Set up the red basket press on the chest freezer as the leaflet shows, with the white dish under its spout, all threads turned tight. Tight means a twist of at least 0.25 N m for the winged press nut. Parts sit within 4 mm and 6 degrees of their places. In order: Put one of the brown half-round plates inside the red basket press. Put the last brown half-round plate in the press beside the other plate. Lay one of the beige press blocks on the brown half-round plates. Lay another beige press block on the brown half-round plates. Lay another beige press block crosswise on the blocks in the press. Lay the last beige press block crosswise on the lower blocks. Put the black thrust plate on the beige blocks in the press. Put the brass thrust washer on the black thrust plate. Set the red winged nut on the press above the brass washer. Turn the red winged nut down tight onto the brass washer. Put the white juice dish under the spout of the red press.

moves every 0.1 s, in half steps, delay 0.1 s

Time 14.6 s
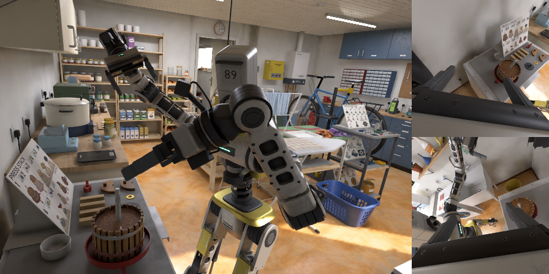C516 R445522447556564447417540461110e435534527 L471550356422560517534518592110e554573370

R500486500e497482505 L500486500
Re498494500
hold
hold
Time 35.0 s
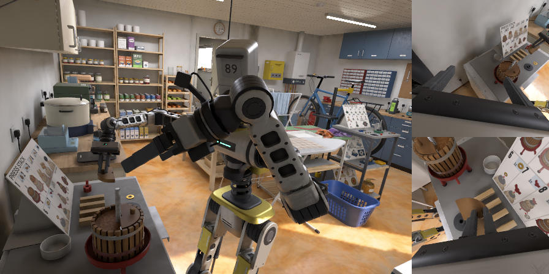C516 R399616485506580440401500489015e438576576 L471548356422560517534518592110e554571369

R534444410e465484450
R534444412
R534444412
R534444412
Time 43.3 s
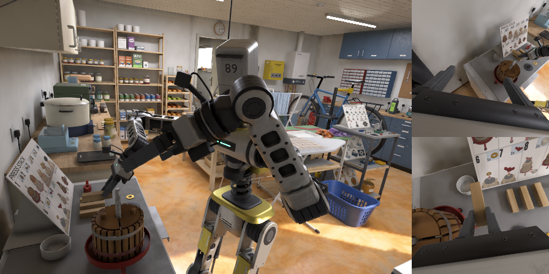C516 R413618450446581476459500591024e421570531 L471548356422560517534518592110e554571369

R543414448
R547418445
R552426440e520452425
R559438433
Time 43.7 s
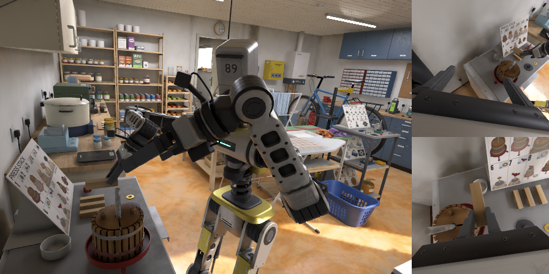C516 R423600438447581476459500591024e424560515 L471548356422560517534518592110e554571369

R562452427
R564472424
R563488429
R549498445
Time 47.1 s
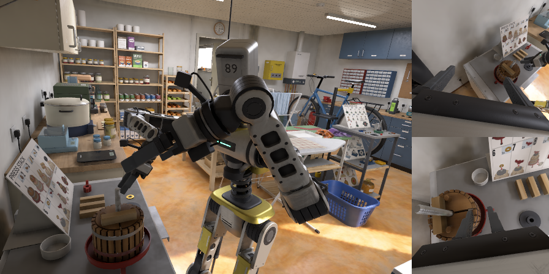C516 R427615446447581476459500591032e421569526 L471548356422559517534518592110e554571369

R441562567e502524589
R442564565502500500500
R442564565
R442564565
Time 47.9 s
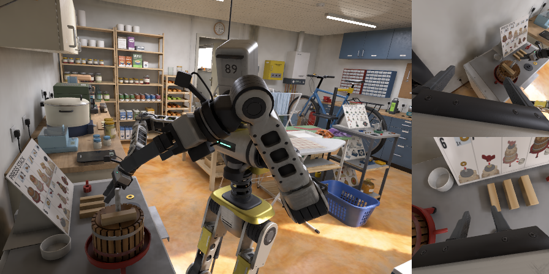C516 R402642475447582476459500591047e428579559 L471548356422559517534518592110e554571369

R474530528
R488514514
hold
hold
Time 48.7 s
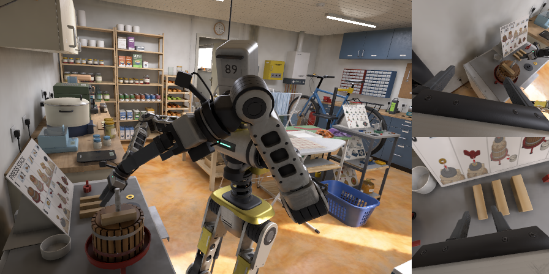C516 R396651480448582476459500591047e429580560 L471548356422560517534518592110e554571369

R487542496500500500492
R489536495
R494526497
hold
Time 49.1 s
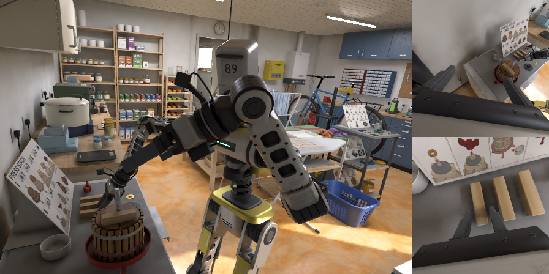C516 R394658479448582476459500591039e427583557 L471548356422560517534518592110e554571369

hold
R500500500
R500500500500500500476
hold
R500500500
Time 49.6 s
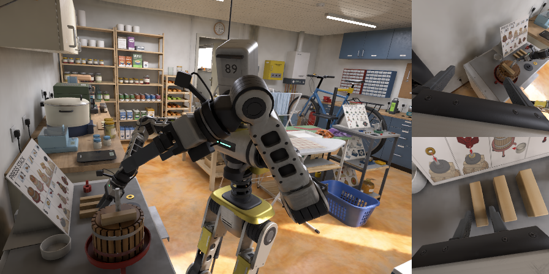C516 R394659479448582476459500591024e427583557 L471548356422560517534518592110e554571369

hold
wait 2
R500482500
R502460498
R509438489
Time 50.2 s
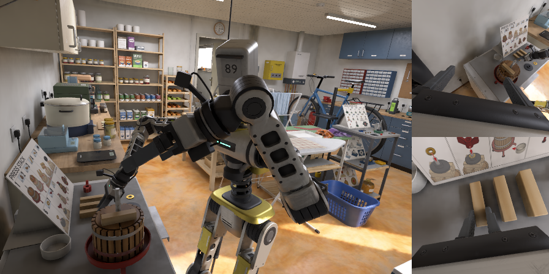C516 R394656479448582476459500591024e428582558 L471548356422560517534518592110e554571369

R519424477
R535422461e489474477
R547428445
R550432438
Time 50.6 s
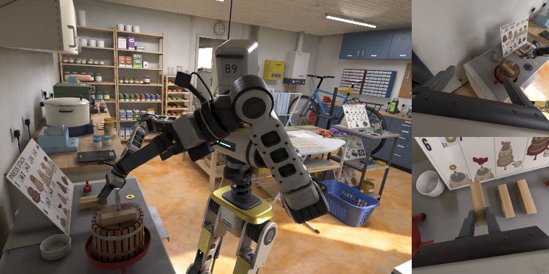C516 R400640472448582476459501591024e426577554 L471548356422560517534518592110e554571369

R552434438
R554434440
R552432440e488470427
R552432438e491462424
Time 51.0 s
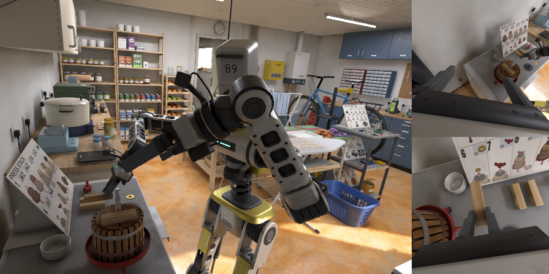C516 R411626459448582476459500591024e422572540 L471548356422560517534518592110e554571369

R552434438e497460422
R552434438
R552434438
R552434438
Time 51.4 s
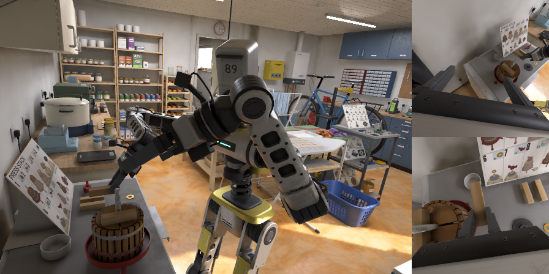C516 R422611445448582476459500591024e422564522 L471548356422560517534518592110e554571369

R552434438
R550436442
R547442447
R535456459
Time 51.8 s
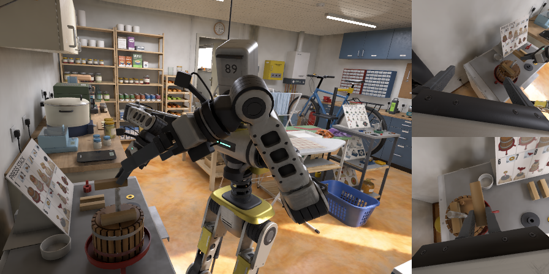C516 R433597432448582476459500591024e427556506 L471548356422560517534518592110e554571369

R522470473
R510486488
hold
R500500500
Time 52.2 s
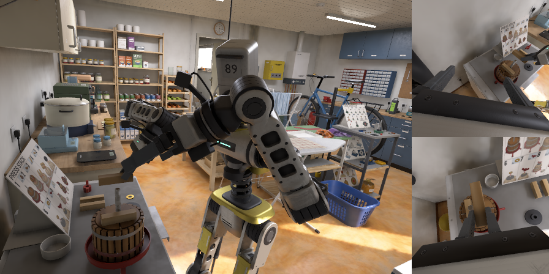C516 R438592428448582476459500591024e429554502 L471548356422560517534518592110e554571369

hold
R500504498
R500520498
R500540500
R500564500
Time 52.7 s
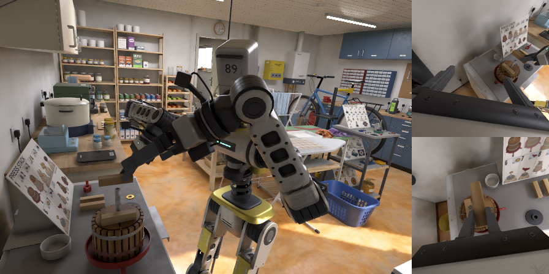C516 R438595427448582476459501591024e428556502 L471548356422560517534518592110e554571369

R500580500
R500582500e494534497
R500574500e495530497
R500556500
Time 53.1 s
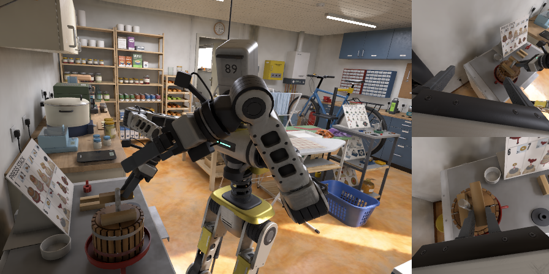C516 R437611427448582476459500591024e427564501 L471548356422560517534518592110e554571369

R500536500500498500510
R502518500500498500508
R500504502500500500500
R500500502
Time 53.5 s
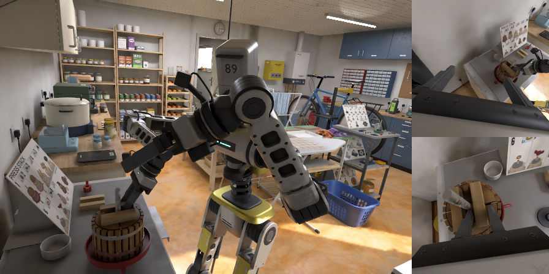C516 R437618427448582476458500591032e427566501 L471548356422560517534518592110e554571369

R500500500
hold
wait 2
R511484505
R518466514
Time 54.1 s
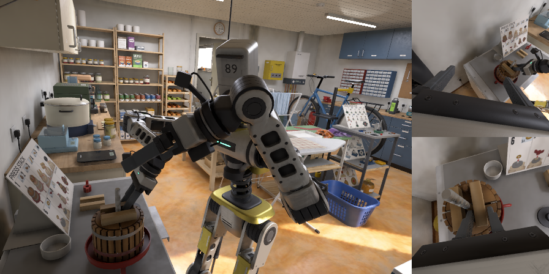C516 R438618427448582476459500591032e427566501 L471548356422560517534518592110e554571369

R513450535
R496448555
R466468573
R443492583
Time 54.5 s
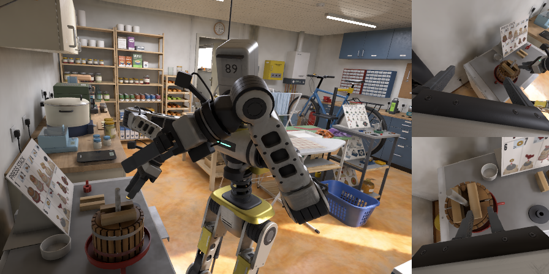C516 R439608436448582475458501591032e424561511 L471548356421559517534518592110e554571369

R435516584e481510612
R435530582
R436542578500500502500
R438552573500500502515
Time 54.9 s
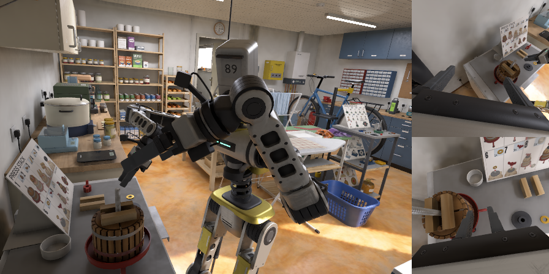C516 R425612454448582476458501591032e422566536 L471548356422559517534518592110e554571369

R439558569
R441562569
R441564567
R441564567
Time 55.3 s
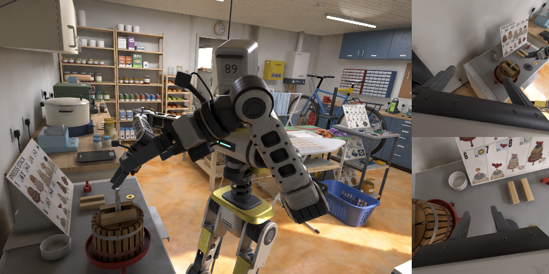C516 R412625470447582476458500591047e426574556 L471548356422559517534518592110e554571369

R441566567e530514567
R442564565
R444560562
R448558560
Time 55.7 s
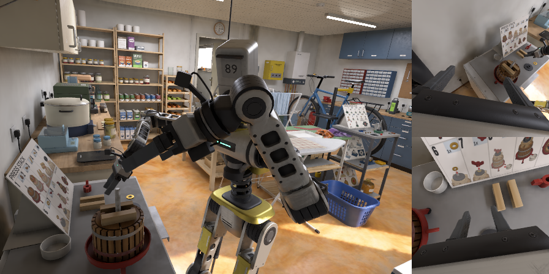C516 R399639484447582476458500591047e433577569 L471548356422559517534518592110e554571369

R460544546
R474528530
R488514514
R497504505500502502500
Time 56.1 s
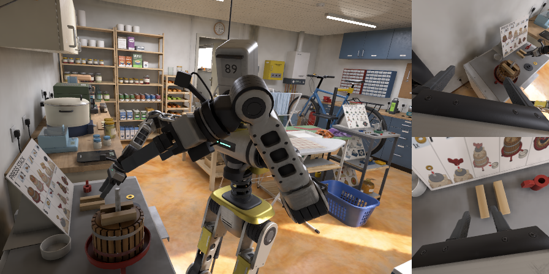C516 R392647493447582476458500591047e436578573 L471548356422560517534518592110e554571369

R500500500
hold
R500502500
R496514499
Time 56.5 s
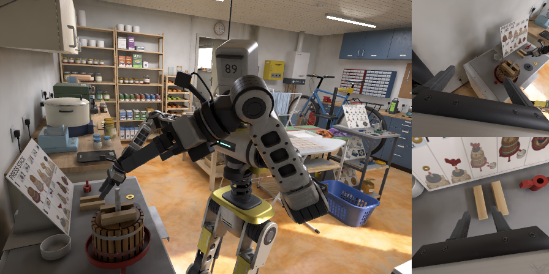C516 R392648493447581476459500591047e436578573 L471548356422560517534518592110e554571369

R491528495
R489538493
R487544494500500498492
R489536495
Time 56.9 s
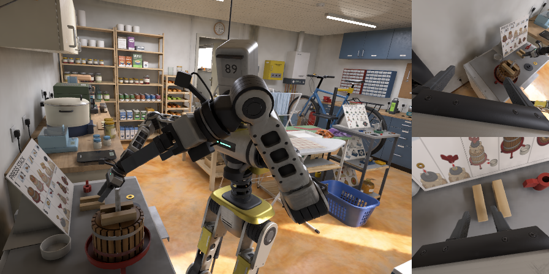C516 R390654492447581476459500591047e433580569 L471548356422560517534518592110e554571369

R494524497
R498512498
hold
R500500500
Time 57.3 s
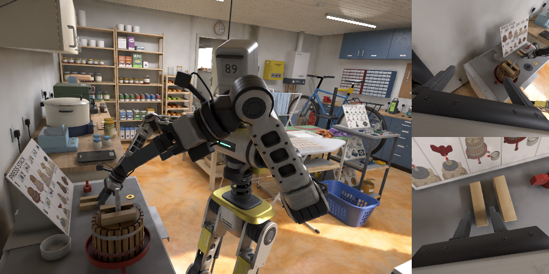C516 R388659492447582476459500591039e433581567 L471548356422560517534518592110e554571369

R500500500500500500476
hold
hold
hold
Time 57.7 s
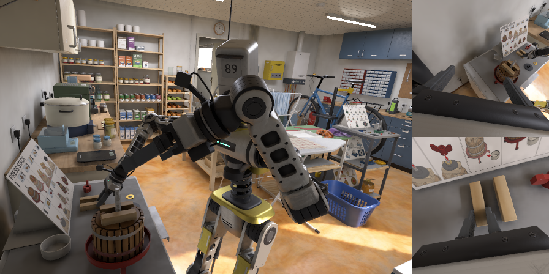C516 R388659492447582476459500591024e433581567 L471548356422560517534518592110e554571369

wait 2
R500482500
R500460498500498500500
R504436487500488502500
R513422474500478502500
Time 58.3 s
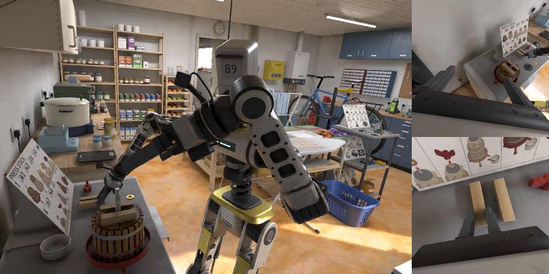C516 R389653491448582475457500590024e434579570 L471548356422560517534518592110e554571369

R522418455500466500500e503478510
R532422439500456500500e496480499
R537424430498452500500e490482489
R537424430498452500500e492484483
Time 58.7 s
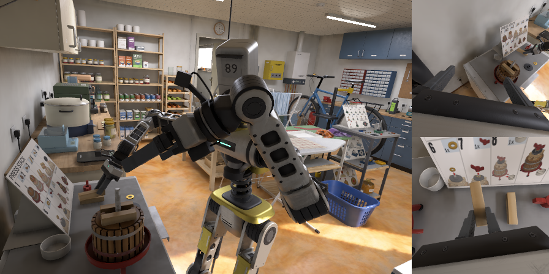C516 R394636481456581462434500575024e434575570 L471548356422560517534518592110e554571369

R537424432500452500500e486480476
R537426432500452500500e484478472
R537426432500452500500
R539426432500452500500
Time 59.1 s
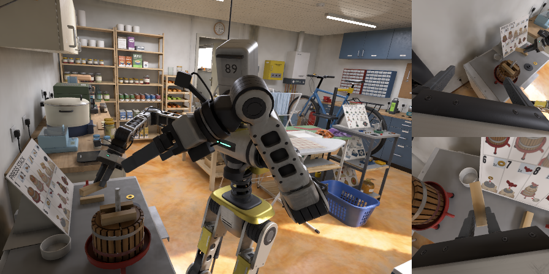C516 R402619466473581449412500547024e430571564 L471548356422559517534518592110e554571369

R541426432500452500500
R541430432500452500500
R542434427498452500500
R546442423498452500500
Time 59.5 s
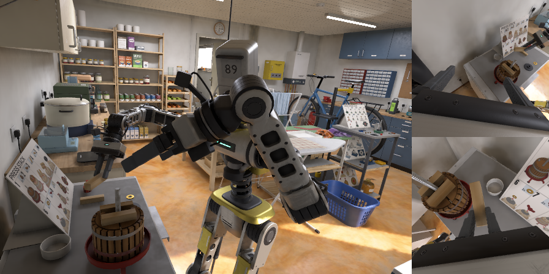C516 R411604451493582442401500513024e425565551 L471548356422560517534518592110e554571369

R547450421500452500500
R549460418500454500500
R549472418500456500500e493484408
R544480423498460500500e500486411
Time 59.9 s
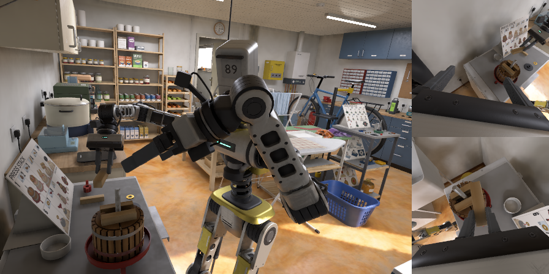C516 R421594433514582444403501477024e422562532 L471548356422560517534518592110e554571369

R534488441498472500500
R523496462498484500500
R510498482
R501500496500498500500
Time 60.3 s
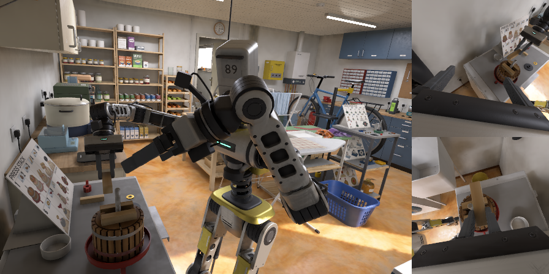C516 R427592422524581447409501459024e423561521 L471548356422560517534518592110e554571369

hold
R500500500
R500502500
R500514500
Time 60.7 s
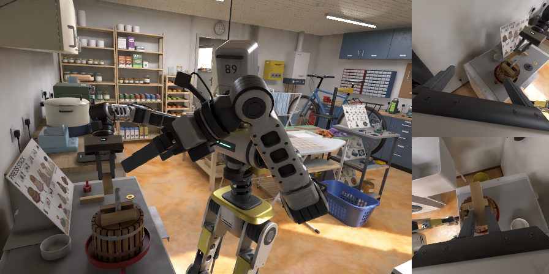C516 R427592421524581447409501459024e423561521 L471548356422560517534518592110e554571369

R500532500500500502500
R500552500
R500564500
R500564502
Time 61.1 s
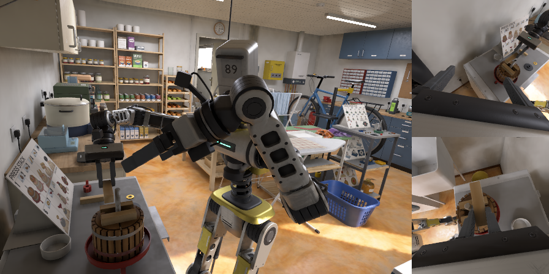C516 R428602421524582447409500459024e422565522 L471548356422560517534518592110e554571369

R500554502500502500500
R500540500
R500528500500500500510
R500514500500500500508
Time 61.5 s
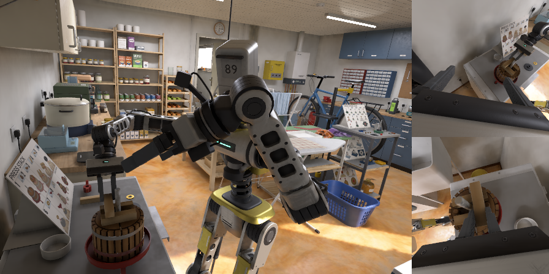C516 R428611421523582447409500459026e421570522 L471548356422560517534518592110e554571369

hold
hold
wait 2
R493482511
R487468526500502500500
